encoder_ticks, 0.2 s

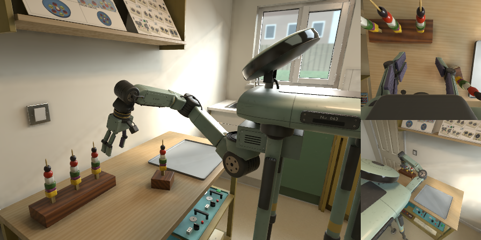R joints 23 118 -70 99 -79 100 -100, 675 249 232, 34 1 -94, 1 -100 0, 70. Torso joints 618. Base. Camera 32 809 574, 49 -83 -27, -86 -52 1
2314,3386,1251,3173,1152,3187,905,70,618,0,0,2048

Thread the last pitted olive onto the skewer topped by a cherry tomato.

done
